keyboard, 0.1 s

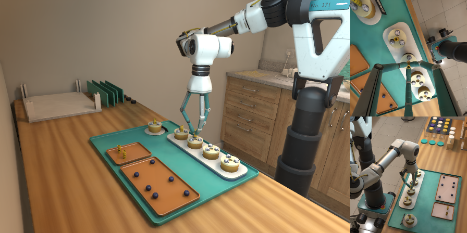R 89 334 757, 0 100 0, 94 0 -33, 8, tips 0 -10 199, 9 5 200, -9 5 200. Base. Camera 414, 1 35 94, 100 -4 0

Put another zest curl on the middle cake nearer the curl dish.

> f4 x8
